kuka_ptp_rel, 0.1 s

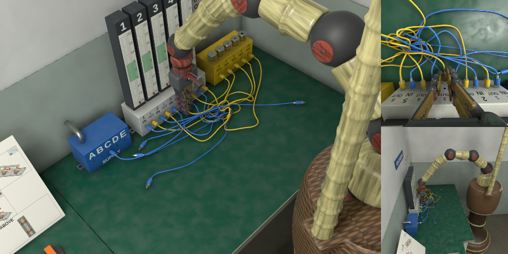R joints -22 52 24 65 0 38 -1, 686 266 57, 1 0 -100, -40 92 0, 12. Torso joints 330. Base. Camera -396 584 1186, 64 -20 -74, -36 -93 -6

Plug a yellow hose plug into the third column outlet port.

GRIP(0.0)
